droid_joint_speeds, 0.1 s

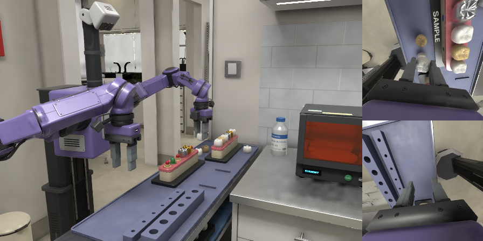R joints 150 90 50 140 -27 -130 19, 320 -301 138, 0 -1 -100, -98 18 0, 45. L joints 126 58 60 119 -43 -99 -36, 434 225 98, 0 1 -100, 86 -51 0, 35. Torso joints 748. Base. Camera 716 -1052 445, -28 94 -21, 96 28 -1

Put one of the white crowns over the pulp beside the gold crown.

[0.00, 0.00, 0.01, 0.00, 0.01, -0.01, 0.01, 0.52, 0.08, -0.66, 0.14, -0.09, 0.21, 0.22, 0.86, 0.73, -0.002, 0.000, 0.000, 0.00]
